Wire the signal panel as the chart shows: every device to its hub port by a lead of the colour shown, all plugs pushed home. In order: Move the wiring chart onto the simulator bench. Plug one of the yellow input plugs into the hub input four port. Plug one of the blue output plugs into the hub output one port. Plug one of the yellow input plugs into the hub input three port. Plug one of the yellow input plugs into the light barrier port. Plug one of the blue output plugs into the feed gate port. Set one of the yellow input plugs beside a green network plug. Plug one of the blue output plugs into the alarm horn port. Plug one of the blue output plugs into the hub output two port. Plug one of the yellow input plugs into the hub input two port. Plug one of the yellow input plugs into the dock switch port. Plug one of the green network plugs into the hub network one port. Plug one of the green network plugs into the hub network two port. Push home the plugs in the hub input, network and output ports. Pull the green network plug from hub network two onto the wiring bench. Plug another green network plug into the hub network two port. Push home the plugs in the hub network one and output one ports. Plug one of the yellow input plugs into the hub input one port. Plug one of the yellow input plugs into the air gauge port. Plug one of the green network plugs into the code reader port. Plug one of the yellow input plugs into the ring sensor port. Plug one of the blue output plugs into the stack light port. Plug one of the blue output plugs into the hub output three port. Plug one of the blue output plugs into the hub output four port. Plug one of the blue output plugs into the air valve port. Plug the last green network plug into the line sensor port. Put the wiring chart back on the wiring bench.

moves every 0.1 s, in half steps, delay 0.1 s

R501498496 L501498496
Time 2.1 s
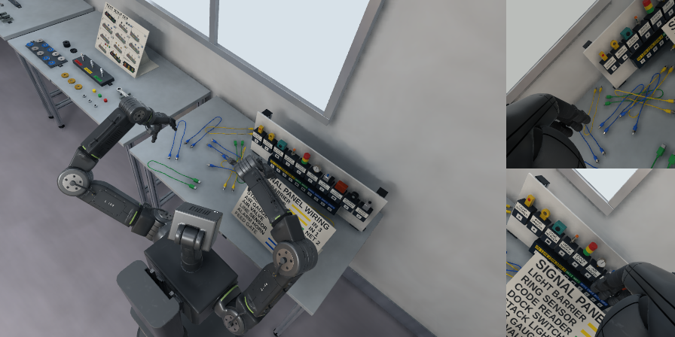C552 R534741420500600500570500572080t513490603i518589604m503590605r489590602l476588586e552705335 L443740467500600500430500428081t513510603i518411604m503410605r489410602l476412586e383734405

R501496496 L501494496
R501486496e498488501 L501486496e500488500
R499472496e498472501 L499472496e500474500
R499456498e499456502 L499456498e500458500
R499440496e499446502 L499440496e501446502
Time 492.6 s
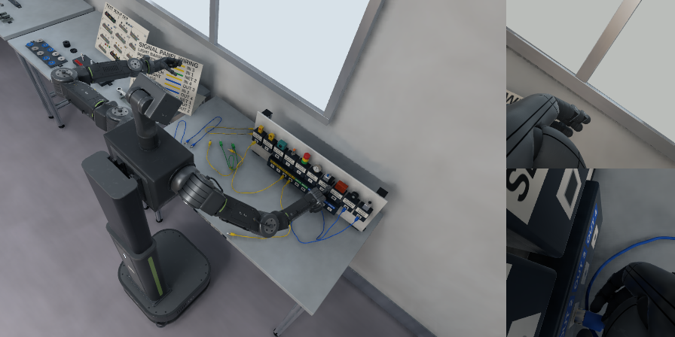C552 R615833461495561579549571449010t515523591i514556591m505537562r492533556l482533548e542778396 L440750583596526488487500401081t513510603i518411604m503410605r489410602l476412586e340731516

Rl501499502
Ri500499500
hold
Rr501500500
Rr501500499
hold
Rr500500499
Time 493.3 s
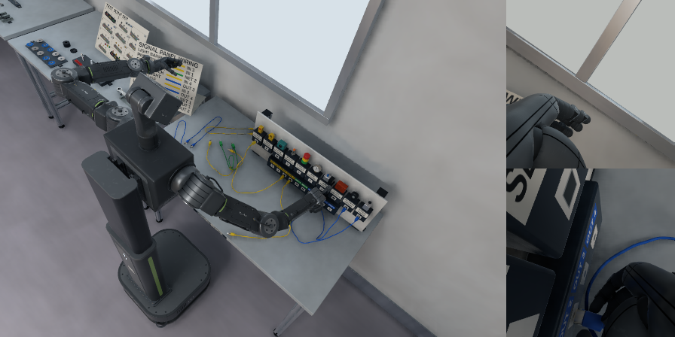C552 R615833461495561579549571449010t514523591i514555592m505537562r492534557l482533550e542778396 L440750583596526488487500401081t513510603i518411604m503410605r489410602l476412586e340731516

Rr500500499
hold
Rr500499499
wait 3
R497504497504498496500
R497508497509494492500t500503499i500497500
R497508497510494491500t500505499i500495500
R497506497t500505500
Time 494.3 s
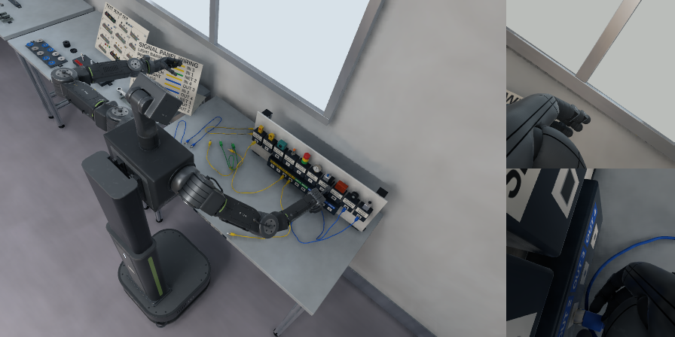C552 R615833461496560580550571450009t514523591i514555592m505537562r492533555l482533550e542779396 L440750583596526488487500401081t513510603i518411604m503410605r489410602l476412586e340731516

Rt500503500i501495500r500501500
R497500500501500499500t500498500i500499500
Rt501501498i501496498l500500499
R497500500t501506497i502492496m500500498r500500498l500500498
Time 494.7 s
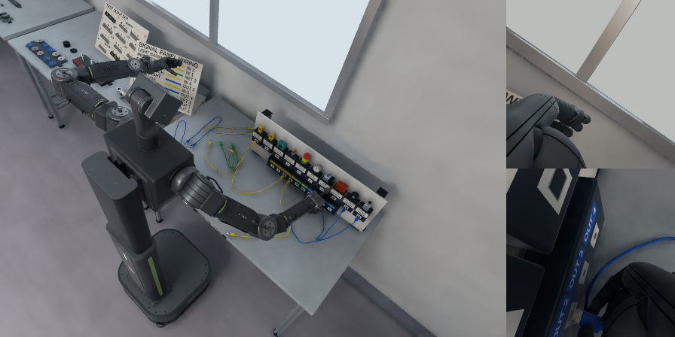C552 R615834461496557582553571453004t514526590i515551592m506536562r492534555l482533550e541780394 L440750583596526488487500401081t513510603i518411604m503410605r489410602l476412586e340731516

Rt501509496i502489495m500500497
Rt501509496r500500498l501500498
Rt501508497i501492496m500500497r500500498l501500498
R499498499t500505499i501494498r500500498
Rt500504499i500495498m500500497r500500498l500500498
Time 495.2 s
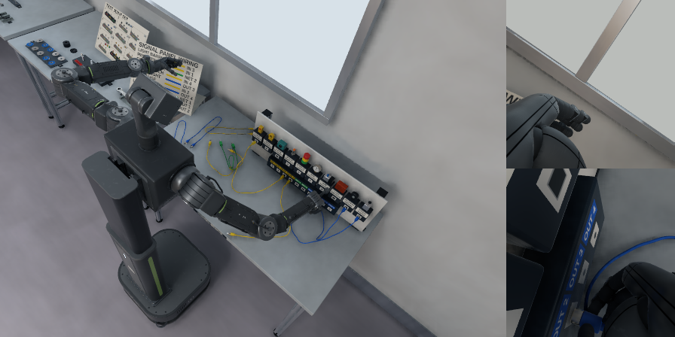C552 R615834461496557582553571453002t515528590i516549591m506537558r492534553l483533548e541780394 L440750583596526488487500401081t513510603i518411604m503410605r489410602l476412586e340731516

Rr500500498l500500498
Rm500500497r499500498
Rr499500498l500501498
Rm500501498r500501498
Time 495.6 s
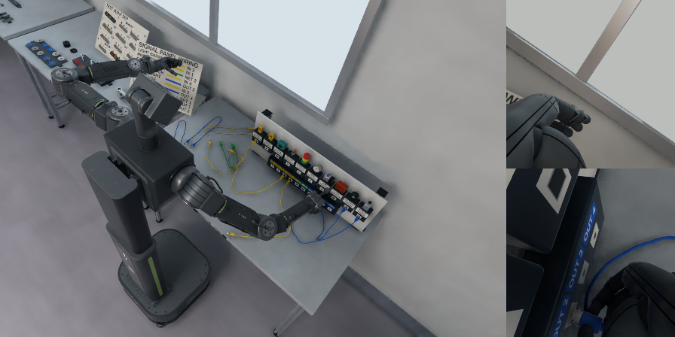C552 R615834461496557582553571453002t515527590i515549592m506537555r492534550l483533545e541780394 L440750583596526488487500401081t513510603i518411604m503410605r489410602l476412586e340731516

hold
Rt500506498i501493497r500501499l500501499
R499496499494496505500t500507497
R501496499490490509500i501492496r499501499
R503494500l500501499
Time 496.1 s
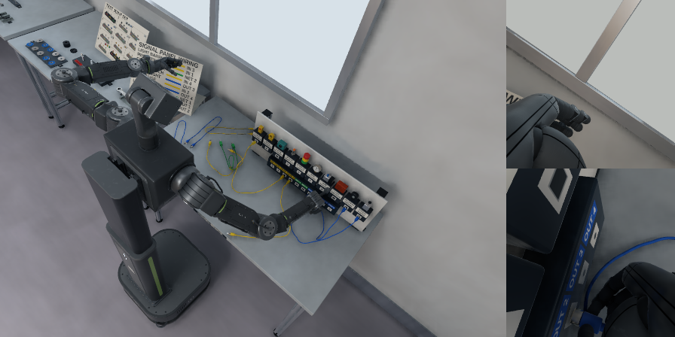C552 R615834460495558581553571453003t515528590i515549592m506538553r492535548l482534543e541780395 L440750583596526488487500401081t513510603i518411604m503410605r489410602l476412586e340731516

R503496503r500501499
R504496504
R504496507t502508496i502491495
R507496510t502510496i502490495
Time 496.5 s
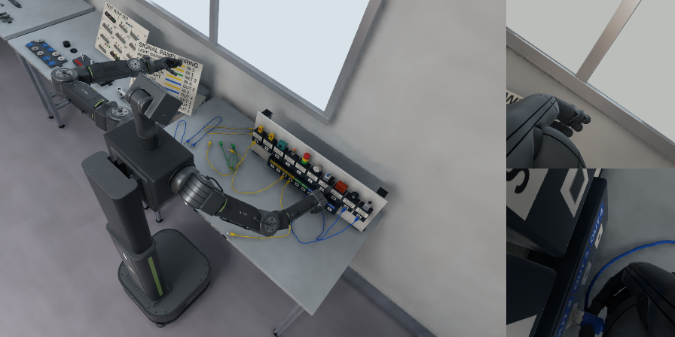C552 R615834461490561579552571452003t514528590i515549592m506538553r492536547l482535543e543778398 L440750583596526488487500401081t513510603i518411604m503410605r489410602l476412586e340731516

R508496512t502511495i502488493
R508498512t502512494i503487492
Rt503514493i502485491
hold
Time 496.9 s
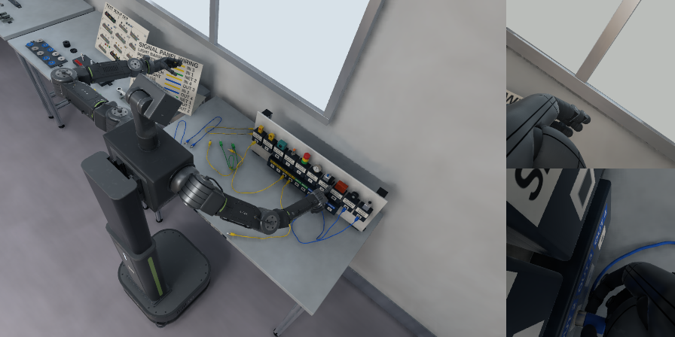C552 R616834461490561579552571452002t512528589i516549592m506538553r492536547l482535543e543777400 L440750583596526488487500401081t513510603i518411604m503410605r489410602l476412586e341731516

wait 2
R501498504500500500500t505512494i503487492l500500501
R500498503t504506498i501494496m500499504r500500503l500500502
Rt503498501i500503499m500500506r500498507l501498505
R500498500t503495502i499506501m500499508l500498504
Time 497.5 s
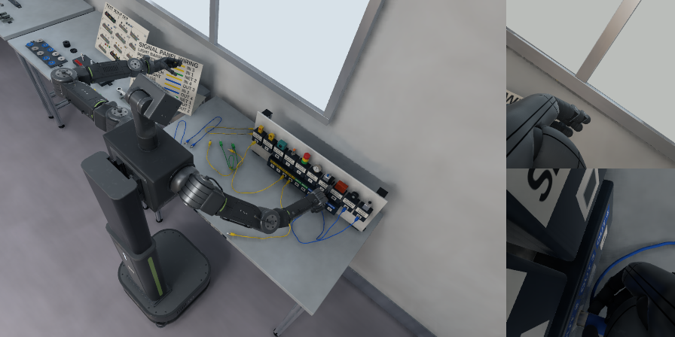C552 R616833462490561579552571452002t512528589i515549591m506537555r492535549l482535544e543777400 L440750583596526488487500401081t513510603i518411604m503410605r489410602l476412586e341731516

R499498499t502495502i499506501r500499503
R496500496t501496501i499505501m499500506r500500502l500500501
Rt500499500i500502500r500500502l500500501
Ri500500499l501499502
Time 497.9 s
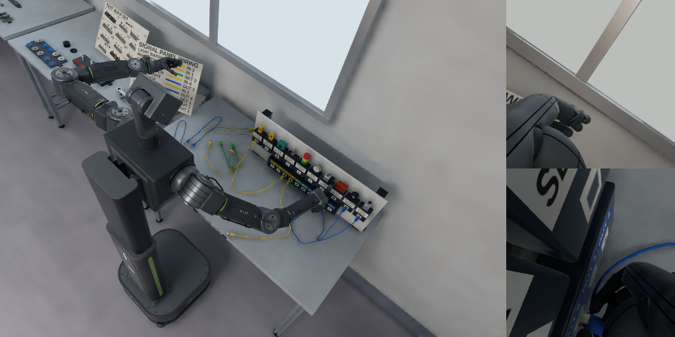C552 R616833462490561579552571452010t515523591i514556592m505536561r492534554l482533548e543777400 L440750583596526488487500401081t513510603i518411604m503410605r489410602l476412586e340731516

Ri500499500m500501503l501499502
R499500496i500499500m500501503l500500501
R502488485l500500501
R503476468t500497500i500502500
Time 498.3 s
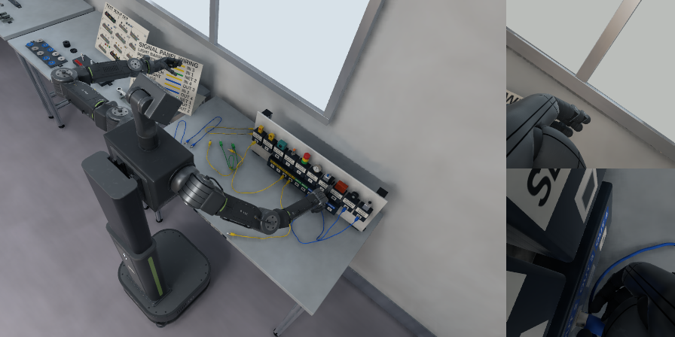C552 R616833461490561579552571452010t515523591i514556592m505536563r492534555l482533549e543777399 L440750583596526488487500401081t513510603i518411604m503410605r489410602l476412586e340731516

R490466444e497494428
R472462423m500500499e489494395
R458466423m500500498
R458474433
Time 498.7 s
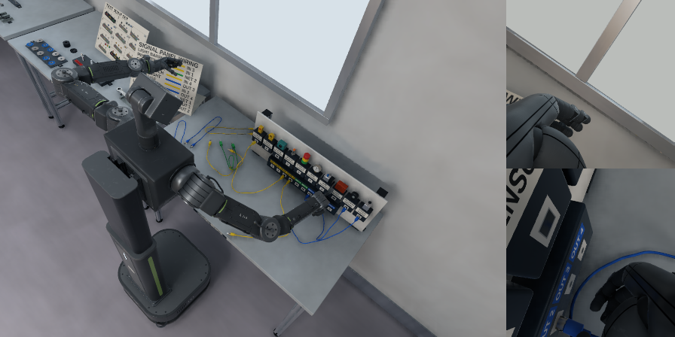C552 R614829453491561579552570452014t514521591i514558592m505537564r492534555l482532550e543777391 L440750583596526488487500401081t513510603i518411604m503410605r489410602l476412586e340731516

R468484456
hold
hold
hold
